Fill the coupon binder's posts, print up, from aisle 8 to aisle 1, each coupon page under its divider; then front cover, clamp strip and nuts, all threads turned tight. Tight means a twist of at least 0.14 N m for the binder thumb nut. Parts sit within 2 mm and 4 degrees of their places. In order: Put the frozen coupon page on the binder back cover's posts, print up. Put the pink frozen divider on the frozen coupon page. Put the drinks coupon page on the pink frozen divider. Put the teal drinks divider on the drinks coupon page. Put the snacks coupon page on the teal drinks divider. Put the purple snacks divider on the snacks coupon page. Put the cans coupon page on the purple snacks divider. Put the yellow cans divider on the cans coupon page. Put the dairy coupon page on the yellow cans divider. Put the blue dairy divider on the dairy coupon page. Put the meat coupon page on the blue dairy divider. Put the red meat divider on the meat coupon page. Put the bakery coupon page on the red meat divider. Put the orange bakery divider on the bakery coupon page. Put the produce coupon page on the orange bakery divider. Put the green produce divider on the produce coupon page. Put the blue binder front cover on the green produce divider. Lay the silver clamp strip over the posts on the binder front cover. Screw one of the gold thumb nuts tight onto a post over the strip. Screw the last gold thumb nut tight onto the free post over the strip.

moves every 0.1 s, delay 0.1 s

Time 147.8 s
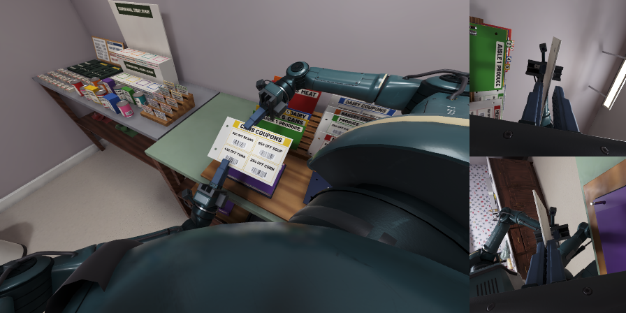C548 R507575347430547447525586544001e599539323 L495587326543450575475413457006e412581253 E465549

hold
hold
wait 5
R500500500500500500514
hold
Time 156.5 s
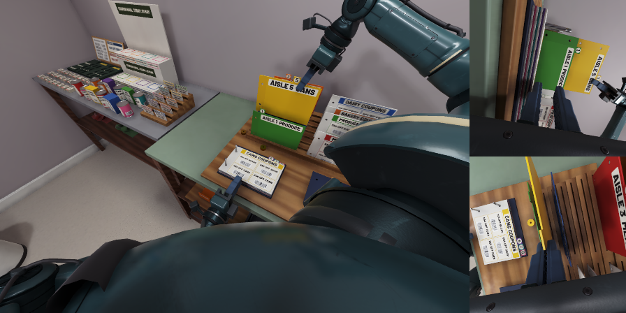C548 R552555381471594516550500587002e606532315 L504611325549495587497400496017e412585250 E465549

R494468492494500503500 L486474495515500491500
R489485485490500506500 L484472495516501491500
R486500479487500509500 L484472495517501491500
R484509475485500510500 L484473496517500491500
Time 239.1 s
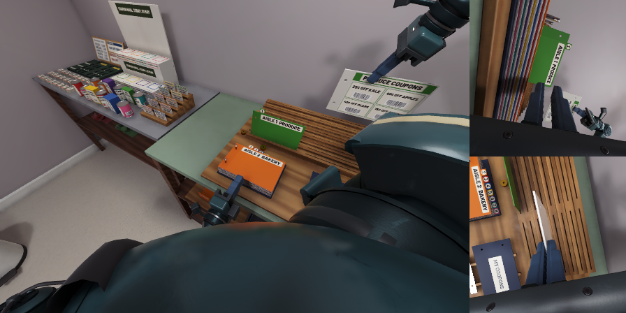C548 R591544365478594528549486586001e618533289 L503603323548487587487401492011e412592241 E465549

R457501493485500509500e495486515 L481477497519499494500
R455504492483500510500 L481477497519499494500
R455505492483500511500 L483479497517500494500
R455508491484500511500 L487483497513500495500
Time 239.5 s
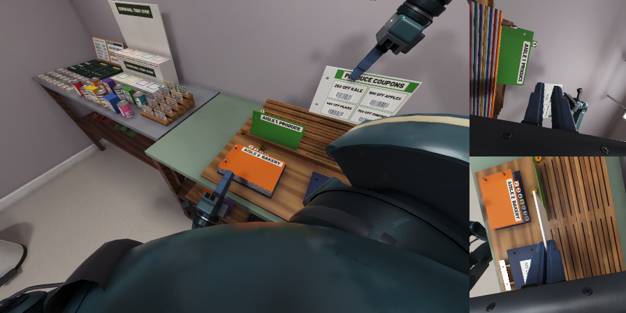C548 R573544362466594507550512586001e615529297 L495594322545460580478409466011e410590242 E465549

R455513490484500510500 L492490498509500497500
R453519489483500510500 L496496499
R452523488483500510500 L499499500
R453524488484500510500 Le500498503
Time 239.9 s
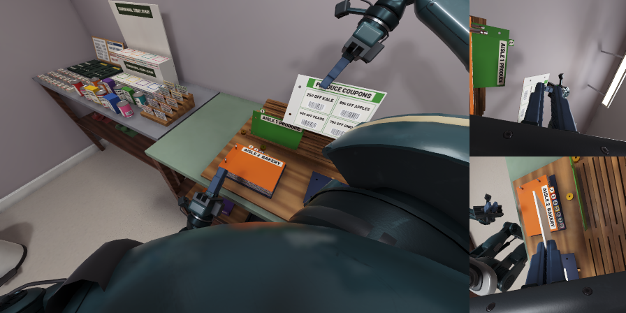C548 R550552357451585482545543578001e613530304 L492590321543450575474414457011e410589242 E465549

R454524488484500510500
R453524488484500510500
R453524489483500509500 L501500501
R454523489484500509500 L501499502
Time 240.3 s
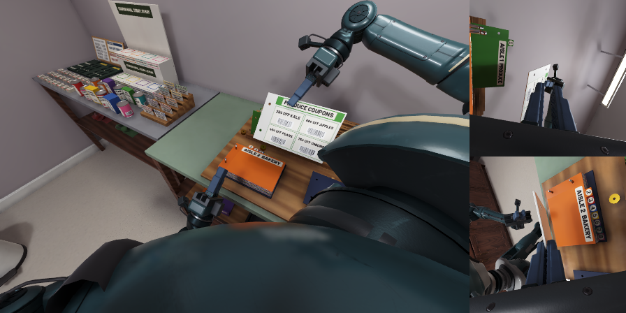C548 R533562352441573466539563567001e608532311 L492590321543450575474413457011e410589243 E465549

R454523490484500510500 L503497505
R454523489484500510500 L505494509
R461520491486500508500 L506492511
R471514494490500506500 L505493510
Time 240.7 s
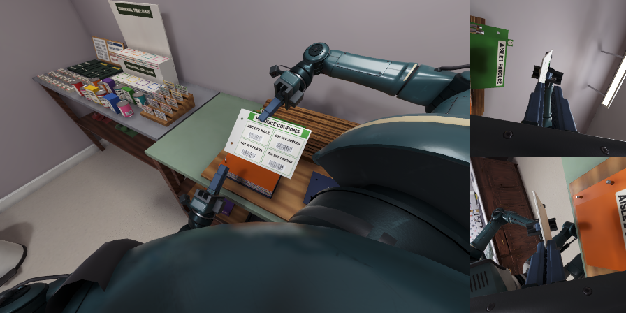C548 R512572347432552449528583548001e602536321 L494588325543450575474414457011e411589245 E465549

R483508497494501504500 L504496506
R491504496
hold
hold
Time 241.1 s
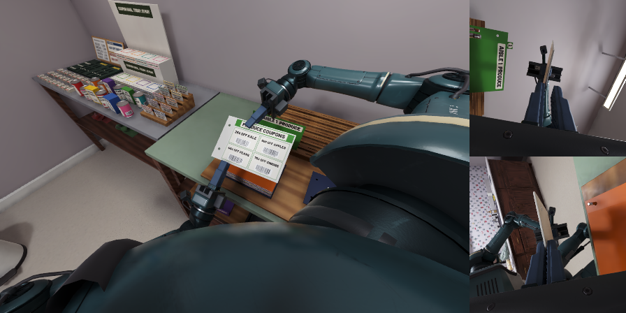C548 R508574348430548448526586544002e600538323 L494588325542450576475413457011e412589245 E465549

hold
L506495504501501500500
L507496505
L508496506
L508496505
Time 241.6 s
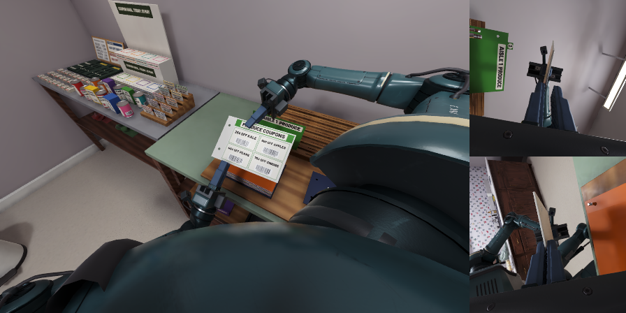C548 R508574348430549448526586544002e600538323 L494589326542450576475413457011e412589245 E465549

L508495505
L507494504
hold
hold
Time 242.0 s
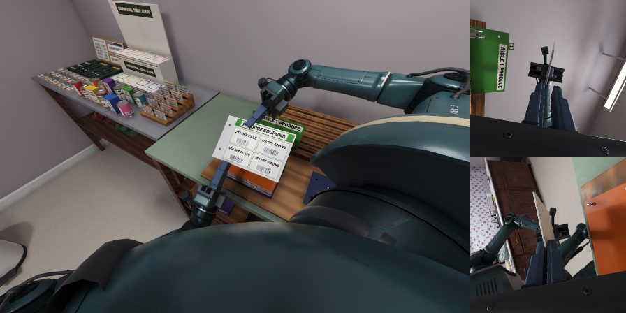C548 R509574348430549448526586544002e600538323 L494589326542450576475413457011e413589245 E465549

L507495505
L508495505
L509495506
L509495506
hold
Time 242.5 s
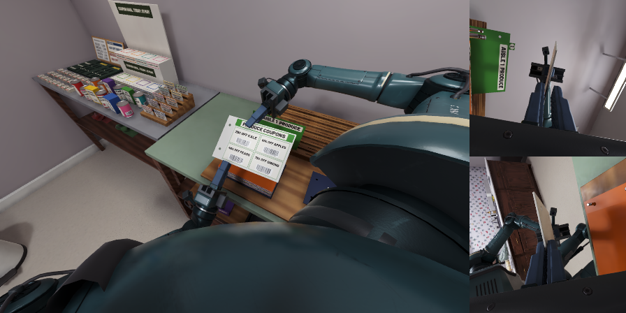C548 R507575346429547447525586543002e600538323 L497588328543450575474414457012e415589247 E465549

hold
hold
hold
L499500499
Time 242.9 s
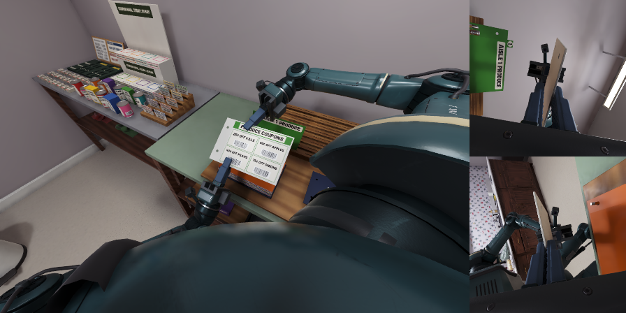C548 R507575346429548447525586544002e600538323 L497588328543450575474414457012e415589247 E465549

R500499500 L498500498
L497499497
L498499497
hold
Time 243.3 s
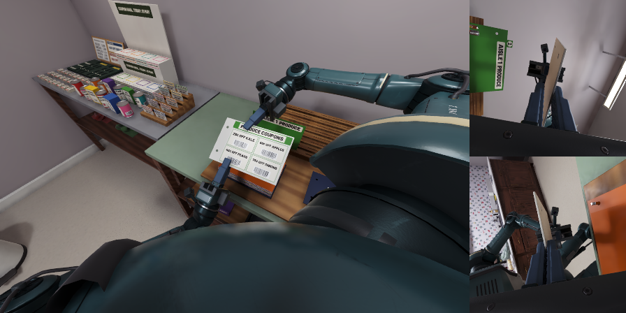C548 R507575346429547447525587543001e600538323 L496587327543450575475414457011e414589247 E465549

hold
L499500500
hold
hold
hold
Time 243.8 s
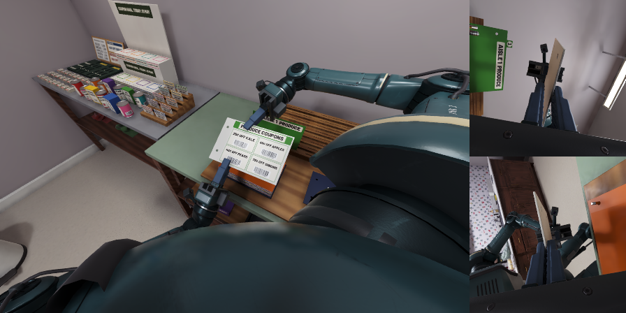C548 R507575346429547447525587543001e600538323 L496587327543450575475414457011e414589246 E465549

L501500500500501500488
hold
L500500500500500500500
hold
hold
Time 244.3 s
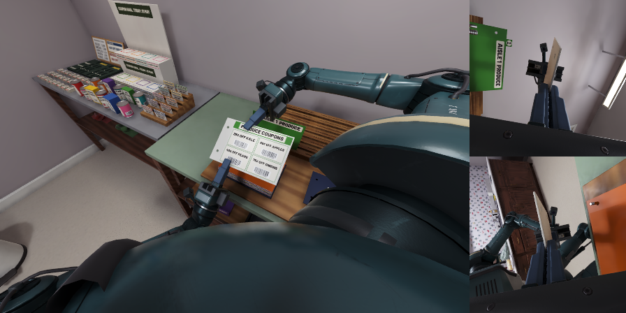C548 R507575346430548447525586544002e600538323 L496587327543449575474414457002e413589247 E465549

hold
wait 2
R500499500499500500514
hold
hold
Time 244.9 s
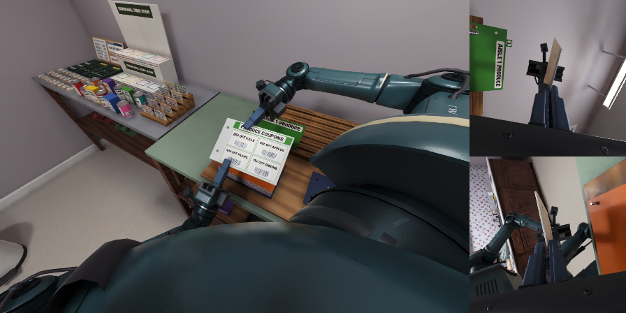C548 R507575346430547447525586544015e600538323 L496588327543450575474413457001e413589246 E465549

hold
R501500501
R502498503
R506492511
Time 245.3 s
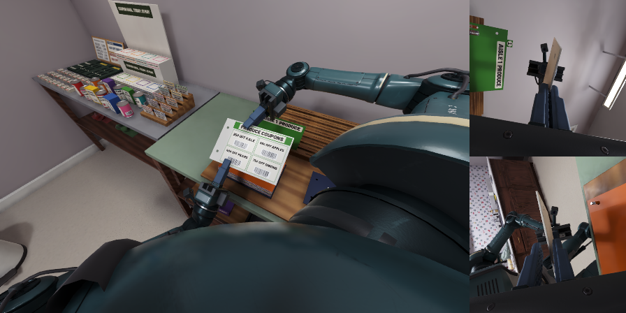C548 R508574347430547447525587543016e599538323 L496588327543450575474413457001e413589246 E465549

R512484522
R515482527501499499500
R513487526503498497500
R506497519507497494500 L502503502498500501500e500497503
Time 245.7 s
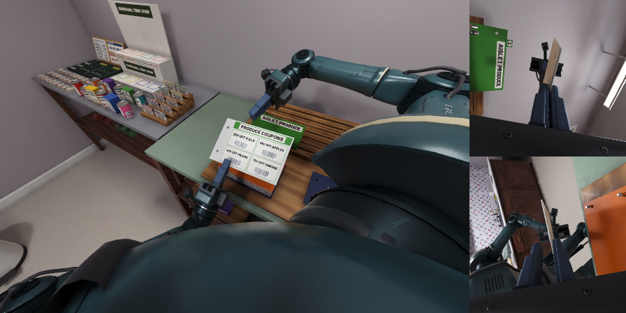C548 R513568358432551447527584546016e597539326 L496588327543450575474413457001e413589246 E465549

R498510509510496490500 L504509505495500503500
R492518503512495488500 L507516508491500505500
R490521500513495488500 L509523511487500507500
R489521500513495487500e490498509 L511525512485500508500
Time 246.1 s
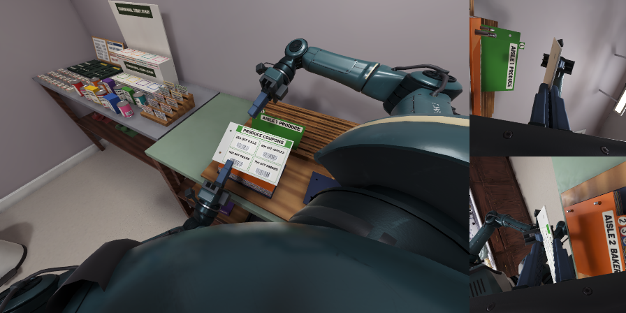C548 R511574359444568452535572560016e592539329 L499594330546463580481407468001e414589247 E465549

R488522500513496487500 L512525511484500509500
R485521500514497487500 L514521507484500509500e503502500
R484520499514498487500 L516515502484500509500e504502501
R484519499514498488500 L517509498487500507500e503499504
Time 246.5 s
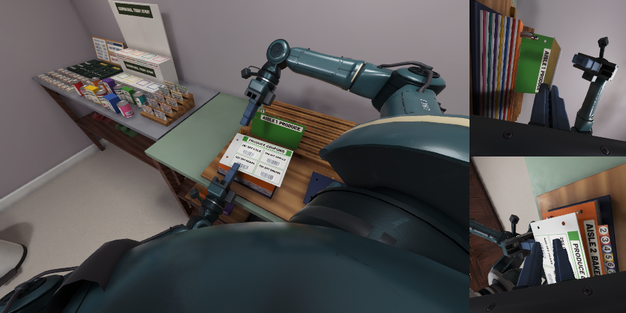C548 R505583359461585465544551574016e587539333 L504603333550489586494401490001e416590247 E465549

R484519499514499488500 L513505496490500505500e502495508
R484519500514499488500 L508503498494500504500e500493508
R484519500514499488500 Le500496505
R486516500512498489500
